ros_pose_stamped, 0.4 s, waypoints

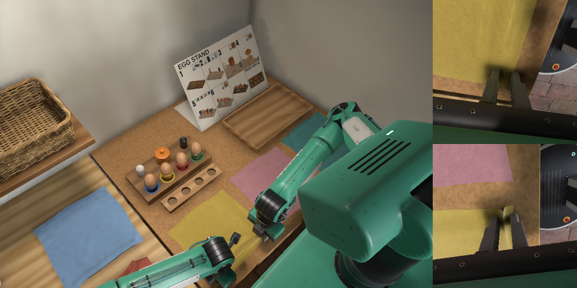R 300 -160 13, 0 0 -100, -100 0 0, 18. L 303 48 13, 0 0 -100, -100 1 0, 18. Base. Camera 90 266 1070, 44 -43 -79, -69 -72 1
right_pose: {position: {x: 0.2998, y: -0.1597, z: 0.0132}, orientation: {x: -0.708, y: 0.706, z: -0.001, w: 0.001}}
right_gripper: {position: 0.0175}
left_pose: {position: {x: 0.3030, y: 0.0478, z: 0.0132}, orientation: {x: 0.705, y: -0.709, z: -0.002, w: 0.001}}
left_gripper: {position: 0.0181}
base: {forward: 0.0000, left: 0.0000, turn_left: 0.000}

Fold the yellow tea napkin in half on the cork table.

right_pose: {position: {x: 0.2999, y: -0.1601, z: 0.0112}, orientation: {x: -0.707, y: 0.707, z: -0.003, w: -0.001}}
right_gripper: {position: 0.0165}
left_pose: {position: {x: 0.3029, y: 0.0479, z: 0.0092}, orientation: {x: 0.708, y: -0.706, z: -0.006, w: 0.004}}
left_gripper: {position: 0.0163}
base: {forward: -0.0001, left: 0.0000, turn_left: 0.000}
